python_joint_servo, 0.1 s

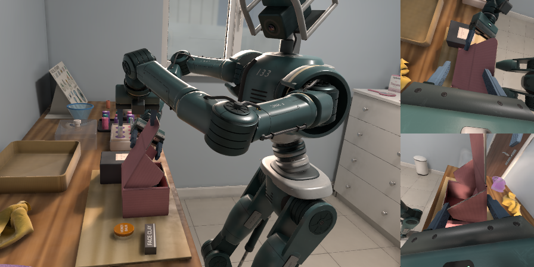R joints 96 54 -131 108 -154 -28 14, 432 -83 150, 17 94 -30, 87 0 49, 80. L joints 86 32 -72 96 -76 76 -29, 468 13 276, -2 -56 -83, -100 3 0, 76. Torso joints 406. Base. Camera 534 935 545, -25 -92 -31, -97 24 7
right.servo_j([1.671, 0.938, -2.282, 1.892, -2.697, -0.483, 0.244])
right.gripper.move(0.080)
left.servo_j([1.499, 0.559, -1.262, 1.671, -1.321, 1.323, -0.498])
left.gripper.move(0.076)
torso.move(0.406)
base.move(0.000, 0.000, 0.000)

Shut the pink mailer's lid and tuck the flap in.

right.servo_j([1.674, 0.938, -2.284, 1.893, -2.699, -0.480, 0.244])
right.gripper.move(0.074)
left.servo_j([1.474, 0.563, -1.282, 1.752, -1.363, 1.274, -0.430])
